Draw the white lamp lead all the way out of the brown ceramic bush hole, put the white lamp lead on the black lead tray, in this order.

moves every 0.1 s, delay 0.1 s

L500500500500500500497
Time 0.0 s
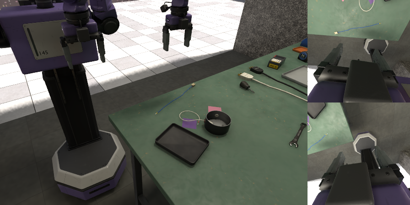C536 R443572402500600500411500454094e360507403 L523578454500600500411500454094e444497467

L502502497500499500500
L505506492500497500493
L511512485500493500500
L517519477500489500490
L523525469500486500500
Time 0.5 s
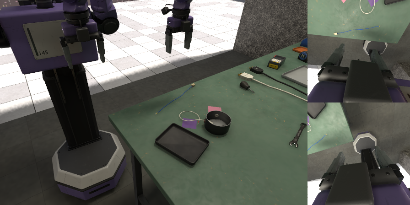C536 R443572402500600500411500454094e360507403 L525580451500600500414500450074e446498465

L527530463500484500490
L530533459500482500500e533527471
L531535456499481499490
L531536456499480499500
L531535456499480499490
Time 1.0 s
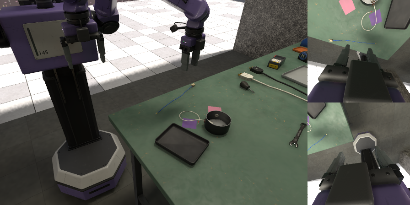C536 R443572402500600500411500454094e360507403 L537593435499600501429500430054e460507455

L531535456500480499500
L531535456500481499490
L531535456499481499500
L531535457499481499494e536552489
L529532459499482499500e535555493
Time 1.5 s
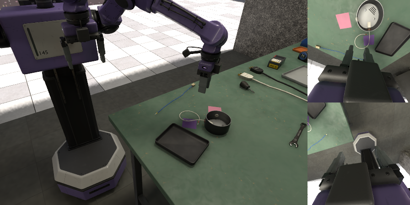C536 R443572402500600500411500454094e360507403 L551609416500600501452501412028e476524446

L526529464499484500497e533557498
L521523471499487499500e529549503
L515517479499491499500
L509509487499494499500
hold
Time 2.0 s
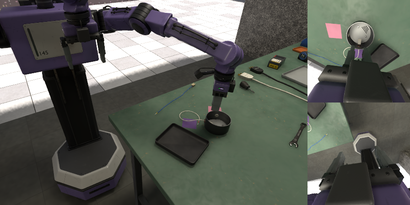C536 R444572402500600500411500454094e360507403 L560619403500600501471501404025e489547446

hold
L500500499
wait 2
L500505500
L500512500
L501522501
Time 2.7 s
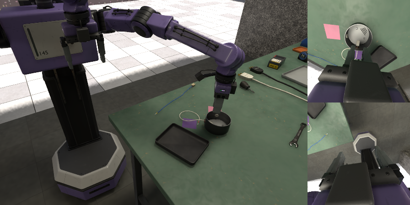C536 R443572402500600500411500454094e360507403 L561620402500600500473500404025e491550447

L501531501
L501534501
L500531500
L500526500
L499522500
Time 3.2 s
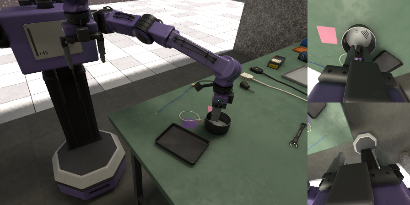C536 R444572402500600500411500454094e360507403 L561632402500600500473500404025e493557447

L498519500
L498517500
L499513500
L499508500
hold
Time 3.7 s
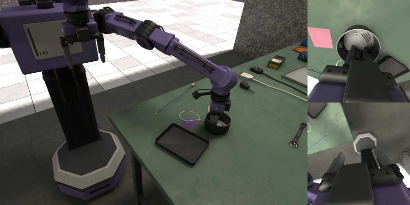C536 R443572402500600500411500454094e360507403 L560641402500600500473500404025e493562447

L500500500500500500475
L500499500
hold
hold
hold
hold
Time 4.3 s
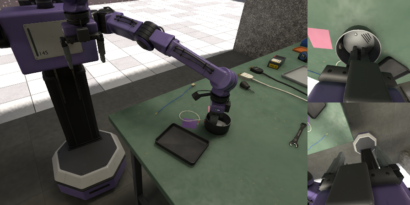C536 R443572402500600500411500454094e360507403 L560641402500600500473500404013e494563448

L507498499498500497500
L515496498496500495500
L522492497494500493500
L524486497494500492500
L520477497495500494500
L515468497497500495500
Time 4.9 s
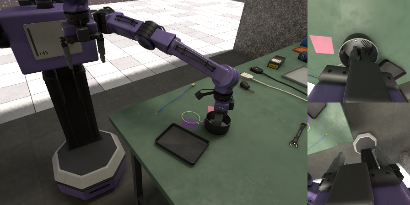C536 R444572402500600500411500454094e360507403 L566639401507600495472497404013e495562449

L516461496496500493500
L520460496495500490500
L527459494493500485500e491474493
L532460493492500482500
L536459493490499479500
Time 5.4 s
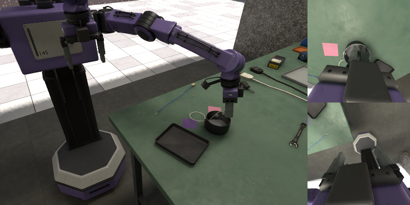C536 R443572402500600500411500454094e360507403 L575624400519597487472493404013e494553448

L537460492490499478500
L538460493490499477500
L538460492490500478500
L538460492489500478500
L537460492489500478500
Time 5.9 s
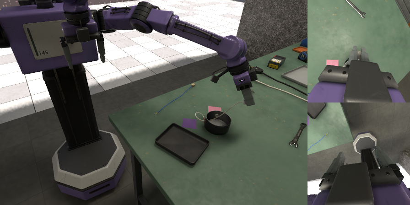C536 R443572402500600500411500454094e360507403 L591607396548584474470489405013e490545447

L537460492489499478500
L536461492490499478500
L532465493491500481500
L528471494492500483500
L523475495493500486500
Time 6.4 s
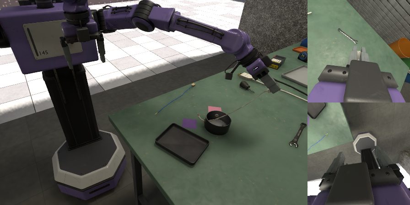C536 R443572402500600500411500454094e360507403 L606590393571561464466484407013e492545449

L519478495494500488500
L513480497496500492500
L508481498
L503482499499500498500
L501484500
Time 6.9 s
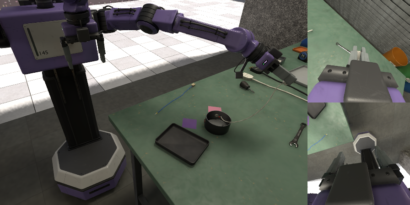C536 R444572402500600500411500454094e360507403 L614580391579546460463483409013e496548452

hold
hold
L500499500
hold
hold
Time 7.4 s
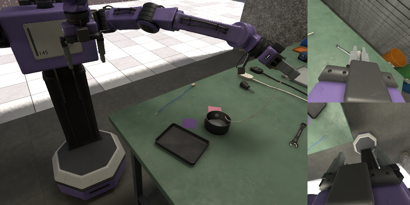C536 R443572402500600500411500454094e360507403 L614576391579546459463483409013e496547452

hold
hold
hold
L493497498500500502500
L486493495501500504500
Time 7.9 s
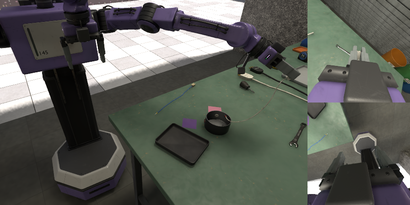C536 R443572402500600500411500454094e360507403 L614576391579546460463483409013e496547452

L475488492502501507500
L466483489504501510500e478477487
L456480486505501514500
L449479483506501516500
L443484481507501518500
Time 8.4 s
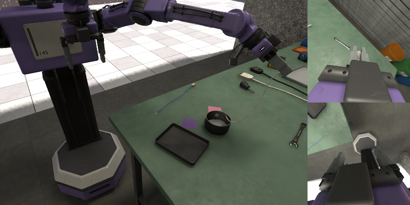C536 R443572402500600500411500454094e360507403 L601571387572557460464482408013e489539448

L440491481507502520500
L437498480507502521500
L436504479507502521500
L437507479508502520500
L438510479508502520500
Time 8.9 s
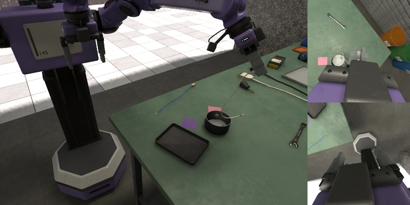C536 R443572402500600500411500454094e360507403 L576568378551578465467481408013e479530445

L440511480507502520500
L442512481507501519500
L447512484506501517500e497507493
L453511486505501515500e499509493
L464509489504501512500e501509495
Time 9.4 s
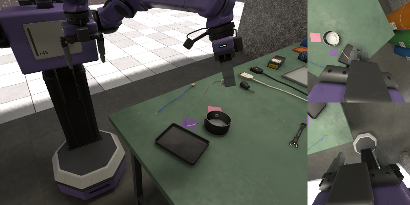C536 R443572402500600500411500454094e360507403 L551573370528592473470482406013e476531443

L474506492503501509500
L486504496
hold
hold
hold
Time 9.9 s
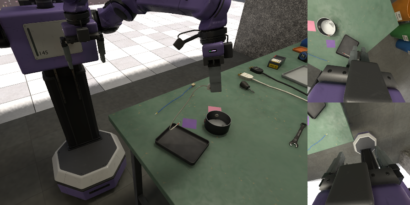C536 R444572402500600500411500454094e360507403 L543575367518595476471482406013e475533441

hold
hold
hold
hold
hold
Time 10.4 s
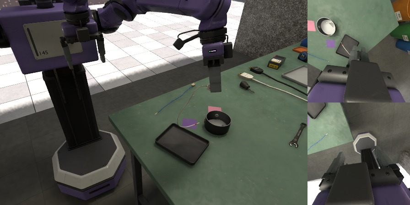C536 R443572402500600500411500454094e360507403 L543575367518595476471482406013e475533441

L499507500501500501500
L500516500
L500526500501500501500
L500532500502500501500
L500534500502500502500
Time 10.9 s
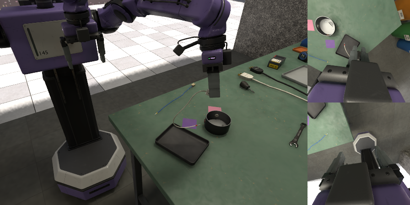C536 R443572402500600500411500454094e360507403 L542581367517596477471483406013e475534441

L500536500
L501537501501500501500
L501539502
L500540503501500500500
L500540503
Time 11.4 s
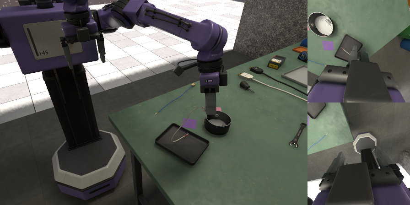C536 R443572402500600500411500454094e360507403 L543597368516597479471484405013e475539438

L500541503
L501541503e497516494
L502541503
L502541503
L501540502
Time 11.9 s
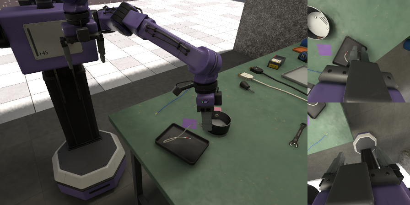C536 R443572402500600500411500454094e360507403 L543615369516597480472485405013e474545436

L499538501
L496534502
L492530504
L488525506
L486522507
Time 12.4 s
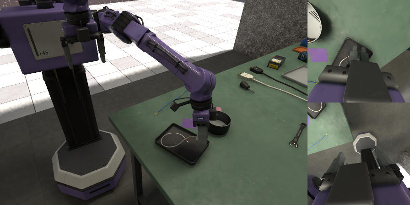C536 R444572402500600500411500454094e360507403 L542630370516597480471485405013e474551435

L489519506
L492518504
L496517503
L498515502
L499510501
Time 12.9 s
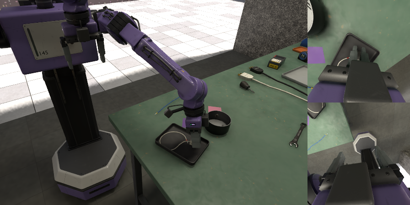C536 R443572402500600500411500454094e360507403 L538639372516597480471485405013e471552433

L500504500
Le498503499
hold
hold
hold
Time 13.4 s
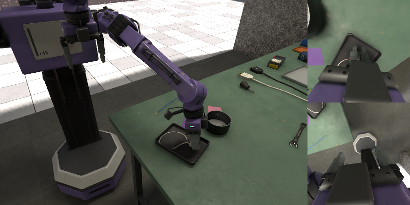C536 R443572402500600500411500454094e360507403 L538640372516597480471485405013e471554433

L500500500500500500511
hold
hold
hold
L500499500
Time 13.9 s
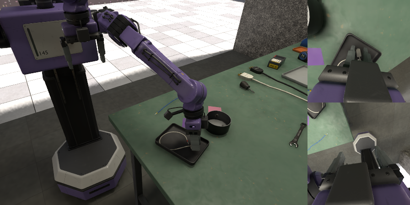C536 R443572402500600500411500454094e360507403 L538640372516597480471485405024e470554433

L499493501
L499485501
L498474502
L498465502500500500518
L498456503
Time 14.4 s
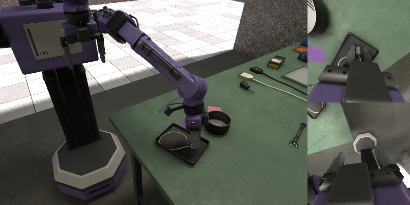C536 R444572402500600500411500454094e360507403 L538635372516597479471485405024e469550433

L497450504500500500527
L497451503e489472504
L497457503500500501505e491478504
L498467502
L499477502
